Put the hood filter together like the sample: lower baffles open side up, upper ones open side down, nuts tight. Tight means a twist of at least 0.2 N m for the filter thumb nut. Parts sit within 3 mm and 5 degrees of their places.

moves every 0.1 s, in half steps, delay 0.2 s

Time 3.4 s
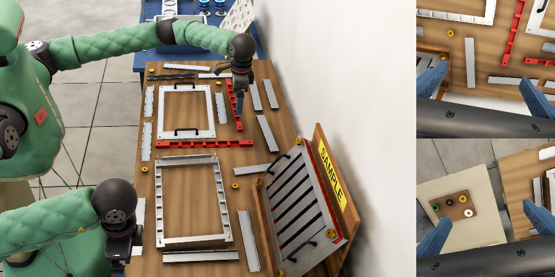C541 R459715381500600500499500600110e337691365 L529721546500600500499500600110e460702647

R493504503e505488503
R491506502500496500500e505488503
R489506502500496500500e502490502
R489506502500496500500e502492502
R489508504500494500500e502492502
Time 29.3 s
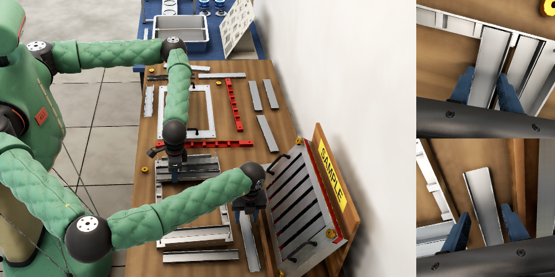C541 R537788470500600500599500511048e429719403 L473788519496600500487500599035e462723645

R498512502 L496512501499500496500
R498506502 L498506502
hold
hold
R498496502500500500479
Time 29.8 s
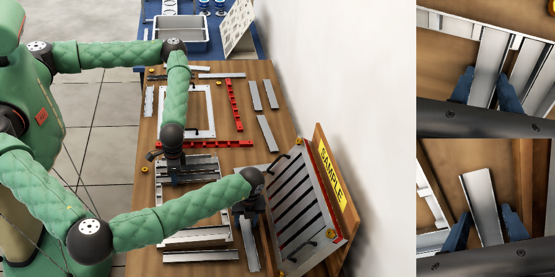C541 R537792470500600500599500511048e429722403 L472791519500600500487500599035e462724644

hold
hold
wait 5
L498498502500500500514
L498498502500500500505
hold
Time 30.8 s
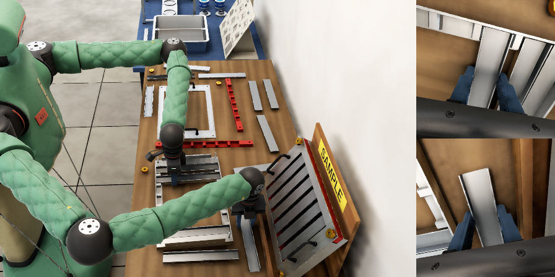C541 R537792470500600500599500511035e429722403 L472791519500600500487500599035e462724644

hold
L497496504
hold
R498486502 L498486502
R496466501500498500500 L498468502
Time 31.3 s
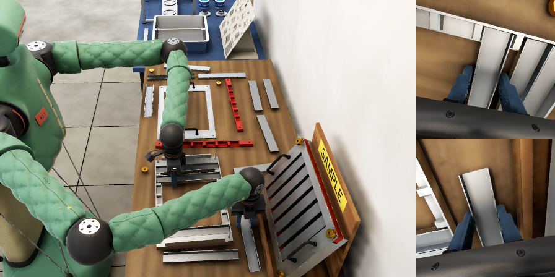C541 R537792470500600500599500511035e429722403 L472791519500600500487500599040e462724645

R485440503500490500500e505482505 L492452519500492500508
R467420504498478500500e495474495 L481450553500480500500
R446420504498462500500e481478482 L471460584500470500500
R426442502500446500500e469486471 L466476599500464500500
R416466500500438502500 L463486603500460500500
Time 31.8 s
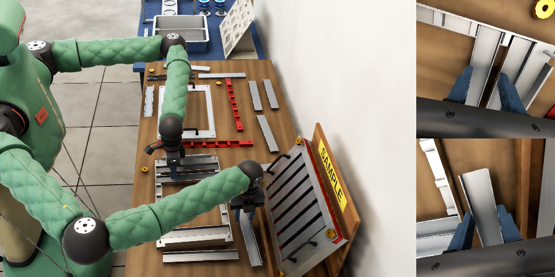C541 R534782470500600500598500519035e427717401 L471784524500600500480500598046e461720650

R413486499500436502500 L463494603502458500500
R411492499500434502500 L465494605502458500500
R411498499500434502500e460504467 L465498603500460502500
R408500500500434502500 L464498607500458502500
R410498502500436502500 L462498607500460500500
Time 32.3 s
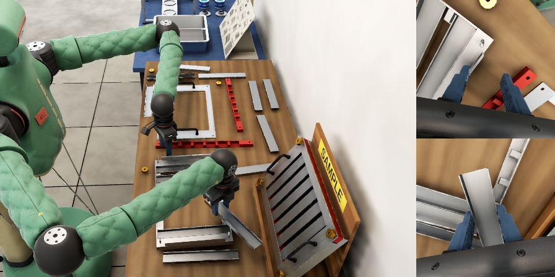C541 R510774469500600500569500572035e411715387 L461780553500600500444500583048e448719681

R408504500501434504500 L462500609502460500500e436502597
R412508501501434504500e460510474 L465498603502460500500
R413520499501436504500e462510476 L465498605502458502500
R420526500499442504500e467508479 L465496603500460500500
R437538500499454504500 L462502607500460500500
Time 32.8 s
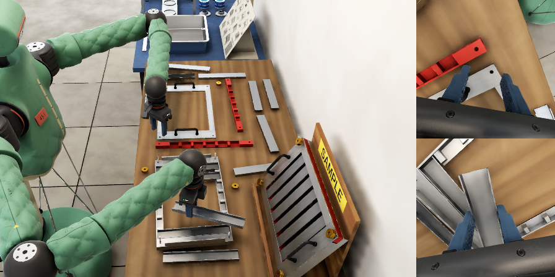C541 R489776469499600500522500598035e400717380 L453781578500600500420500559048e434718703

R463534501501474504500 L464496607500460500500
R484524501501490504500 L465498603502460502500
R494510501 L465498605502458500500
L466498601500460500500
L466498601500462500500
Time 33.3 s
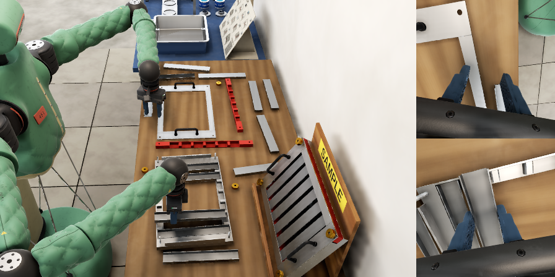C541 R476784469495600500488500599035e393720376 L443780606500600500403500525048e409719727

R498496502 L469500584500468500500
L478502561502476500500
L489502536502486500500
L495500513
hold
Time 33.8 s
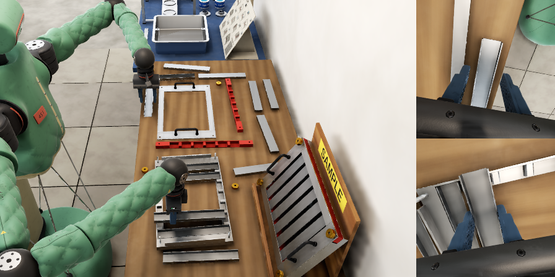C541 R475784469495600500488500599035e393720376 L436781629500600500400500494048e381722742

L498498500500500500500
hold
hold
hold
L498498498
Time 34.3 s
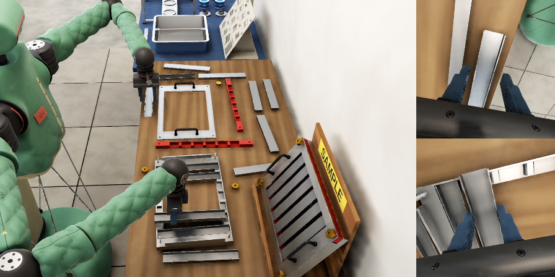C541 R476784469495600500488500599035e393720376 L435781631500600500400500492048e379722743

hold
hold
R498496500
hold
R498498500
R504506503 L497502504
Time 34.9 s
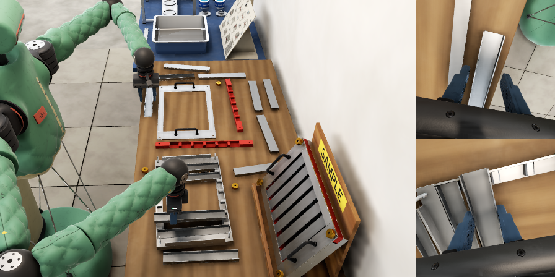C541 R476784469495600500488500599035e393720376 L435781630500600500400500492048e379722743

R509512504 L496510507
R509510504 L496516509
R507506504 L494518509
R504504501499500496500 L495522505e504504501
R500506500 L498528502e509502498
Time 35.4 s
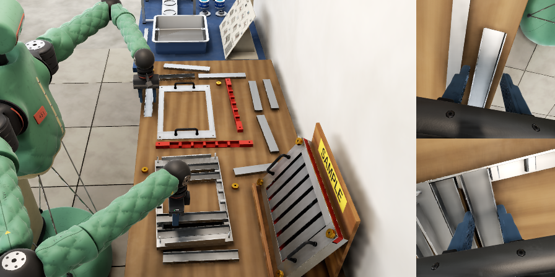C541 R477787470495600500488500599035e395721377 L435784632500600500400500492048e378723744

R498508500501500496500 L498526500e509506496
R498510500501500496500 L498520500
R496512499501500494500 L498516500
R496512499 L498514500
L498508502
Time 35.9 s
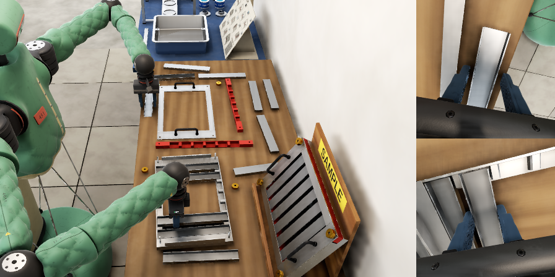C541 R478790470498600499488500599035e394722377 L435791632500600500400500492048e377724744

R498500502500500498500
hold
R498498500 L498498500500500500479
hold
hold
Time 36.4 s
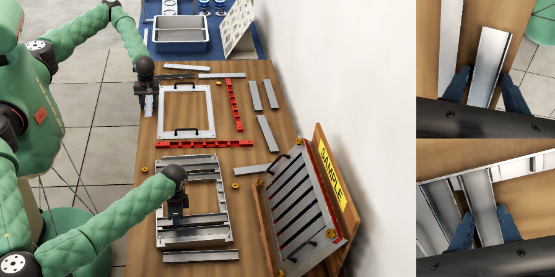C541 R478791470500600500488500599035e393723376 L435792632500600500400500492048e377725744

hold
hold
hold
hold
L498498500500500500490
R500498500
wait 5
R498500500500500500515
R498500500500500500505
hold
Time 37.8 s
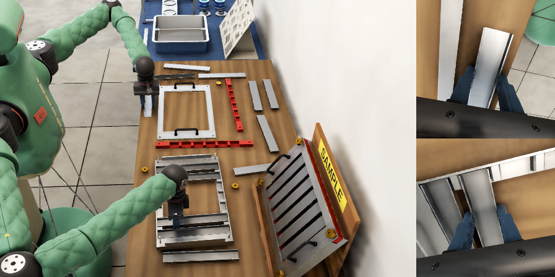C541 R478791470500600500488500599035e394723376 L434792632500600500400500492035e377725744

hold
hold
hold
R498486500e507490505 L498488498
R498466500 L501470494500502500500
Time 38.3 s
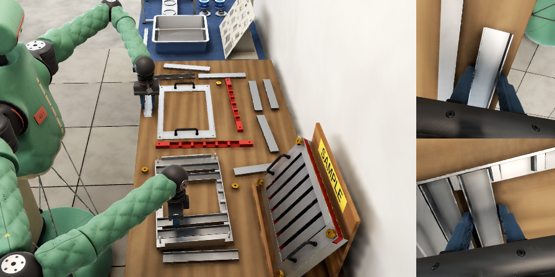C541 R478792469500600500488500599040e394723376 L435792632500600500400500492035e377725744

R502452482 L507454477500508500500
R507448453500502500500 L512446449500518500500
R512458421500504500500 L521448425502526500500
R515474401500504500500 L526458407500532500500e616480439
R516488397500504500500 L528470401500534500500e617482433
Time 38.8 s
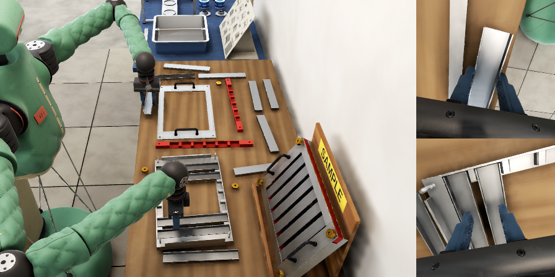C541 R479783463500600500489500599040e390720375 L437783625500600500400500501035e384722741

R516494401500504500500 L528478402500534500500e614486427
R512496419 L527484403500534500500e609494422
R508500440498502498500 L527488403500534500500e604492417
R503500466 L527490404498534500500
R499498485 L528492400498536498500
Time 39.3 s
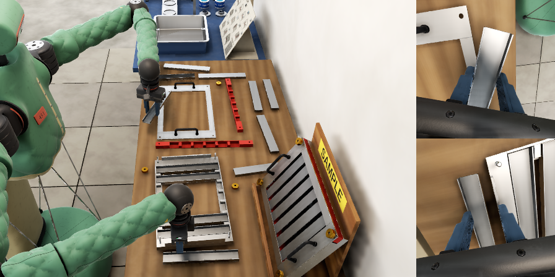C541 R484781438499600501492499600040e378720369 L445777599499600501405499531035e413718724

L528494402498536498500
L528494402500536500500e580496404
Re511494504 L527496403500534500500
R498496502 L528496400500534500500
L528494402498534498500
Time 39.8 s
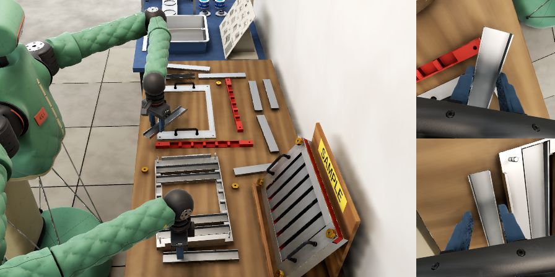C541 R484782435500600500492500600040e376721368 L453776570499600501422499563035e440716694

L525500403498536498500
L527498403498536500500
L527498403498534500500
L528498402498534500500
L527500403500534500500
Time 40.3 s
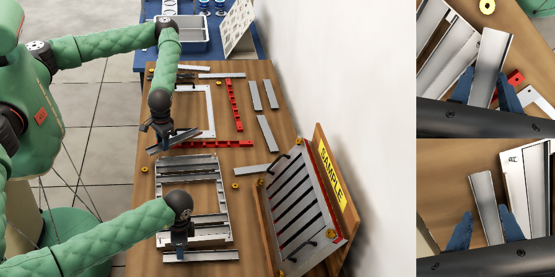C541 R484781435500600500492500600040e376720368 L461776545499600500444499583035e452716674

L527504403500534500500
L527508403498534502500
L526514409498534502500e522514400
L523520417498530502500
L517524436498524502500
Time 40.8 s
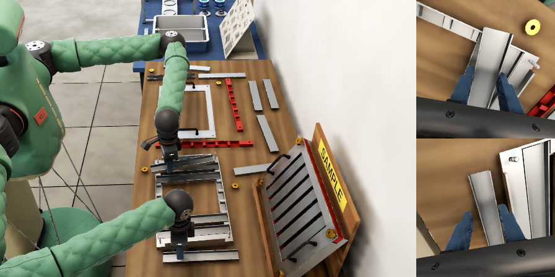C541 R484781435500600500492500600040e376720368 L469779517497600500476499597035e462719643

L509526463498514502500
L503520486
L500508498498502500500
hold
hold
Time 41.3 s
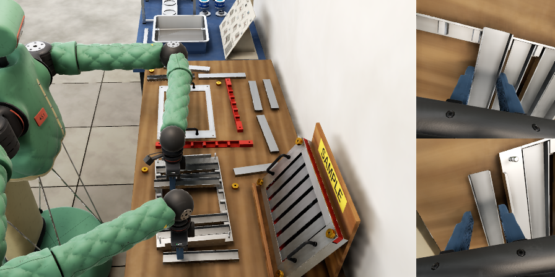C541 R484781435500600500492500600040e376720369 L472784507496600500488500599035e464722633

hold
R502502502 L502506500500498500500
R505508503 L508512502
R507514504 L510510502
R505516503 L508504502
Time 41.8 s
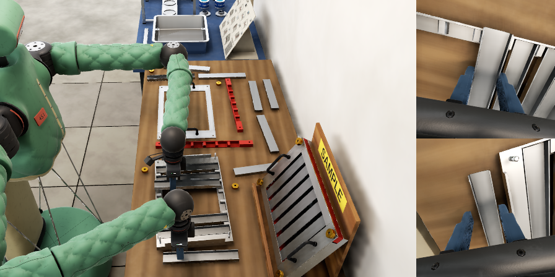C541 R484782435500600500492500600040e377720369 L473786506495600499488500599035e464724633

R502522502500502500500 L502504502500500498500
R498526502 L498506502
R498522502500500500500 L498508502501500496500
R500518502 L498510502499500494500
R499516504 L498512502499502494500
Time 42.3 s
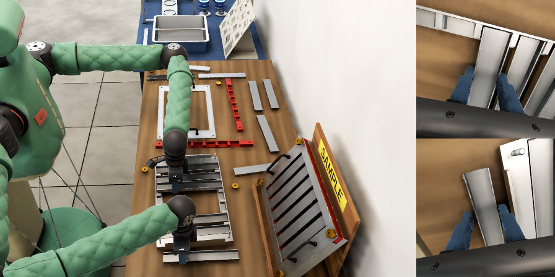C541 R485789435500600500493500600040e378722369 L474788507496600500487500599035e464724633

R497512504 L498514502
L498508502501500496500
hold
R498496502
R498496502500500500487
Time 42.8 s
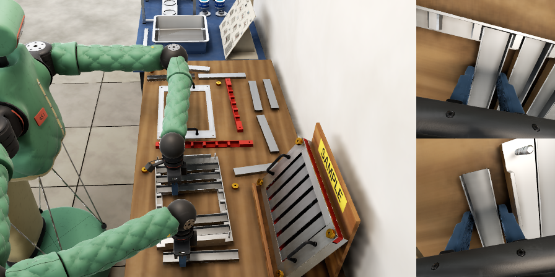C541 R486792435500600500493500600040e378723369 L474791507500600500487500599035e464725632

hold
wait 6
R499494504 L497498504500500500500
hold
hold
R497496504
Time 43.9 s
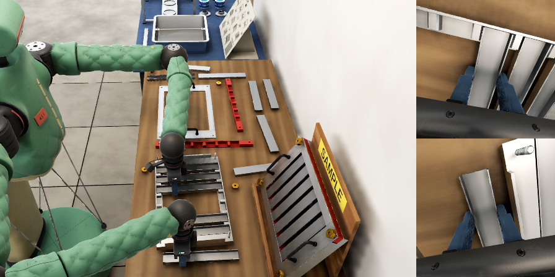C541 R486792436500600500493500600035e378723369 L474791507500600500488500599035e464725633

hold
L498498502500500500514
L498498502500500500505
hold
hold
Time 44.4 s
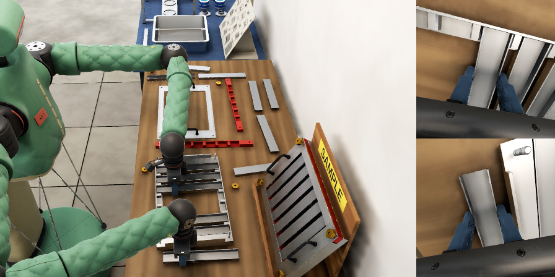C541 R485792436500600500493500600035e378723369 L474791507500600500488500599045e464725633

hold
hold
R498492502 L498494502
R498478502 L498476502
R498458502 L498458510500500500508
R498434502e507482504 L492448539
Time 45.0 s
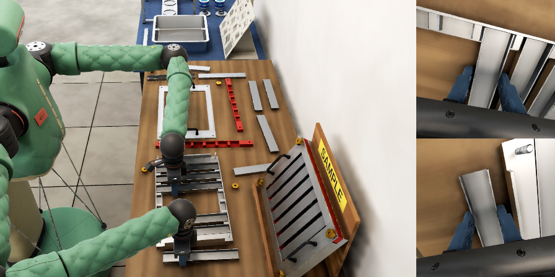C541 R485792436500600500493500600035e378723369 L474791507500600500488500599040e464724633

R496418507 L485452575
R491426535 L481466596
R483448564500498500500 L478482608
R481472584500496500500 L480492610
R477490595e551494522 L480496612
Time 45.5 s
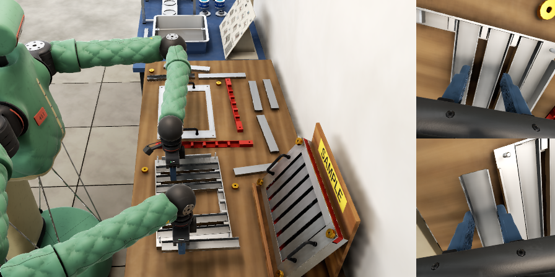C541 R485777438500600500493500600035e378719370 L471781520500600500487500599048e461719646

R475498597500498502500e556494525 L479500608
R474500599500496502500e560494528 L476498609
R472506598e563498533 L478498610
R473512595502498502500e561504532 L478498610
R478526581501498504500e559510532 L478496610
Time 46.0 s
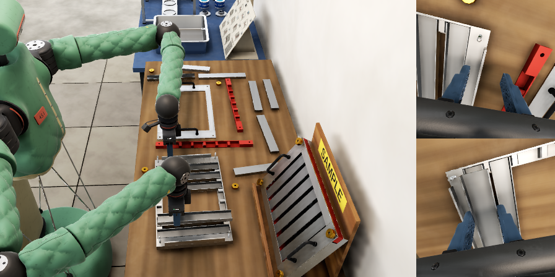C541 R479774462499600499490500599035e389717374 L466780549500600500488500599048e452719674

R483538566e551514529 L478496612
R488538538500498502500e537516522 L478500610
R493530517500498502500e524514515 L478498610
R497514505 L478496610500498500500
L478498610e418508584
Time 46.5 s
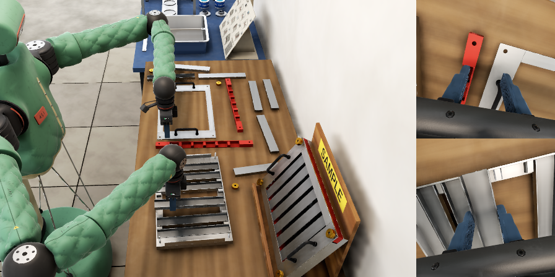C541 R474782481496600499488500599035e401718380 L461781577500600500488500599048e436719701

L478496610e412500582
L478498612e407502579
L478500610e406506571
L480496610e403506566
L478498610e400508562
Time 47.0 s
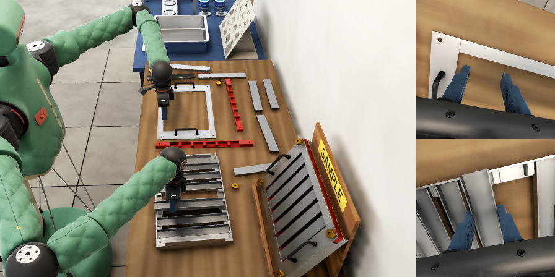C541 R474785482496600499488500599035e401720381 L455781606500600499487501599048e412720725

L478500610e400506553
L478498610
L479498608
L479496608
R498498500 L479498608
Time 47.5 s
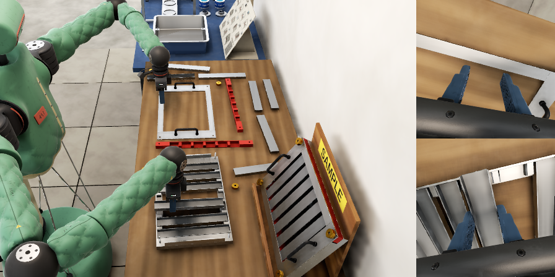C541 R474784482496600499488500599035e401719381 L450781635500600499487501599048e382721742

L478498610
L479498606
L480496610
L479496608
L479498604
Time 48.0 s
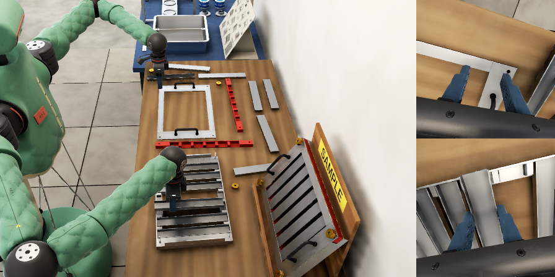C541 R474784482496600499488500599035e402719381 L445781664500600499487501599048e352723751

L481498594
L486500573
L490500549
L493500523
hold
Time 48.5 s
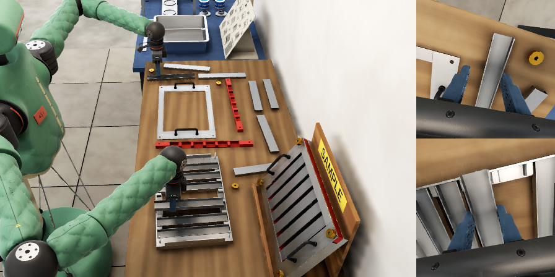C541 R474784482496600499488500599035e402719381 L440781691500600499487501599048e330723753

hold
hold
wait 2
R499498496 L499496496
hold
R497498495 L499496496
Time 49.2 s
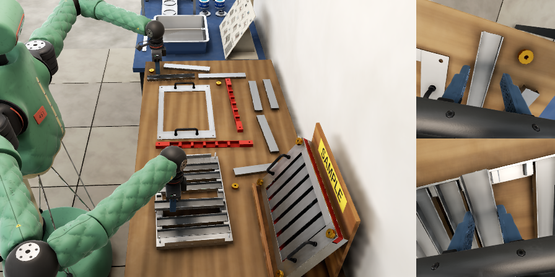C541 R474784482496600499488500599035e402719381 L440781694500600500487500599048e328723753

hold
L498496498
hold
R500502500 L500498498
R505510503500502500500 L504504499
R507512504 L508510500
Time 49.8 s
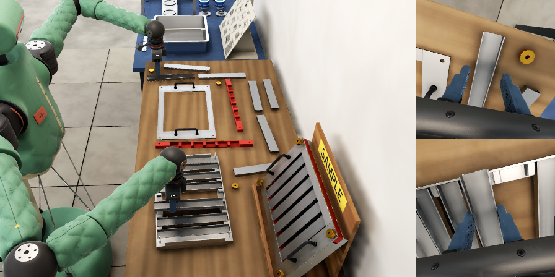C541 R474784482496600499488500599035e401719381 L440781693500600500487500599048e328723753

R510510502 L508514500
R506506499 L504518499
R502506498501500496500 L500524500
R498506498 L498526500
R498510498501500496500 L498524498
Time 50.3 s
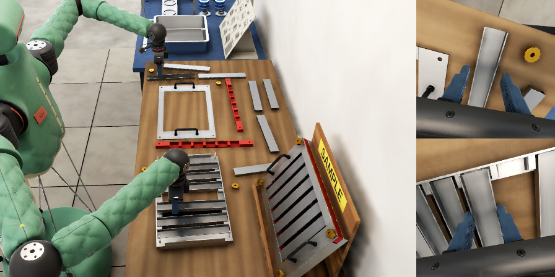C541 R476787482495600499488501599035e403720382 L442785693500600500487500599048e330723753

R496512497501500496500 L500520498
R496514497501500494500 L500514498
R496510497 L498508498
L496502499
hold
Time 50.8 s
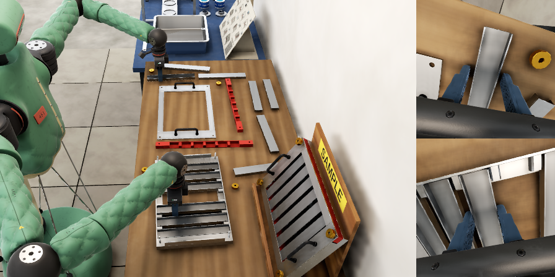C541 R476791482500600500488500599035e402722381 L442792694500600500487500599048e331724753

L498498498
L498498498500500500479
hold
hold
hold
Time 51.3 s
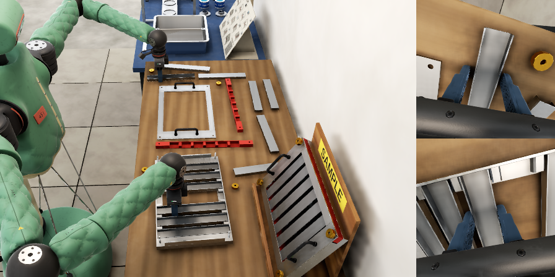C541 R476791482500600500488500599035e402722381 L442793694500600500487500599048e331724753

hold
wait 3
R498500498500500500514
R498500498500500500505
hold
hold
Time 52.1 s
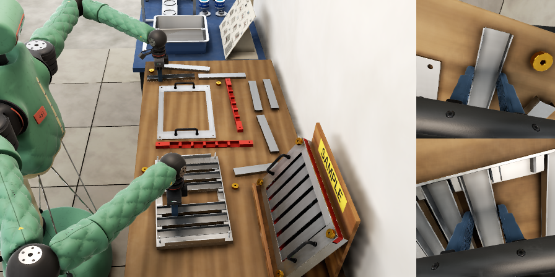C541 R476792482500600500488500599048e402722381 L442793694500600500487500599035e331724753

R498498498
hold
R498488500 L498488498
R498472500 L499468494
R503452496500500500496 L502450480
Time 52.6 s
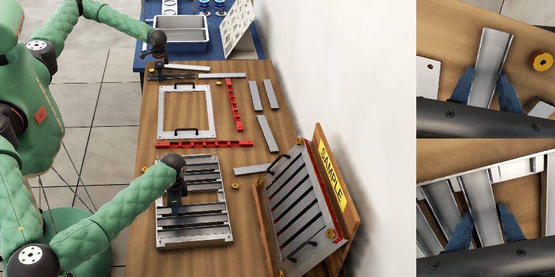C541 R476791482500600499488500599040e402722381 L442792693500600500487500599035e331724753

R514432493e505474503 L505436454
R531422486 L510436429e562498496
R552428476500502500506 L514448409e581492494
R571444469e518482512 L516462399e594486490
R583464461500504500500e531500520 L515474393500502500500e601490485
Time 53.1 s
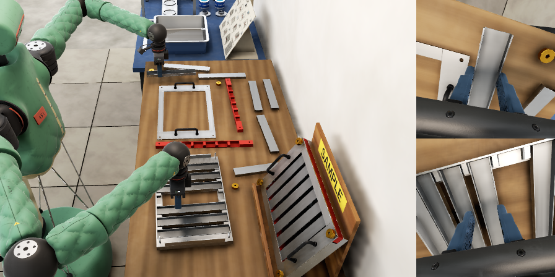C541 R481776480500600500488500599036e402717381 L444779683500600500487500599035e337724753

R587478462e538502526 L515478393
R591486461e541500529 L514484389
R589494461500502498500e539498528 L513490393
R589496461500504498500 L513492393
R587498462 L513494394
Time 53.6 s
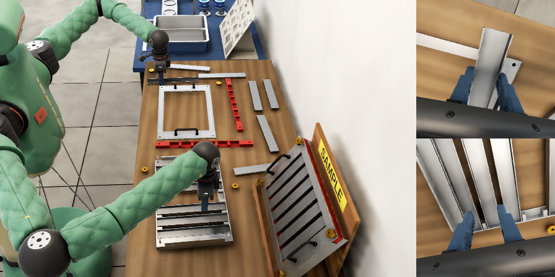C541 R504769471499600500491500600036e409714386 L448774655500600500487500599035e361721749

R585498464498502498500 L516496391
R574498468498504498500 L516496391
R554498476 L515496393e614490441
R529496485e524500521 L515496395
R509496494e519498516 L512496396
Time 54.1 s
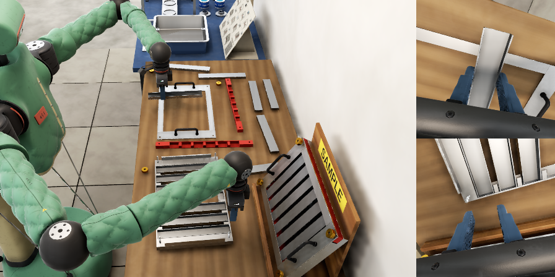C541 R527770461499600500494500600036e419715394 L453774623499600500487500599035e395718735

R500494498e512500511 L513496393
Re512504511 L515498395
L517496393
L515496393
L515496395
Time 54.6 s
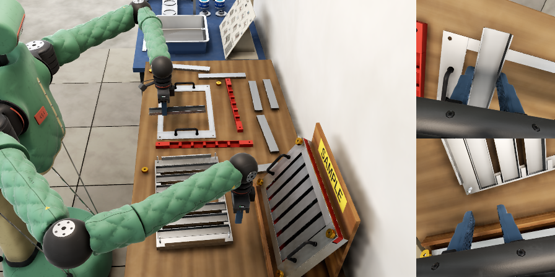C541 R528770460500600500494500600036e420714394 L457774598499600500487500599035e417716720

L515496393
L514498397e574498405
L512498398
L514496397
L514496397
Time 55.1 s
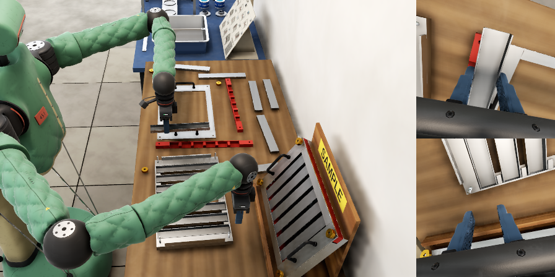C541 R528770460500600500494500600036e419714394 L462774567499600500488500599035e442714691

L515498395
L514498397e548500393
L515498395
L515498395
L514500397
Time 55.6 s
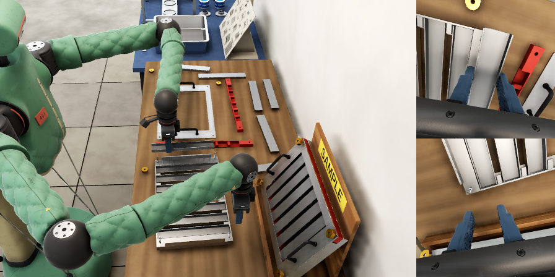C541 R528770460500600500494500600036e419714394 L466774541499600500487500599035e454714670

L514502397
L515506395500500502500
L514512397
L513518403498502502500
L511524414498502502500
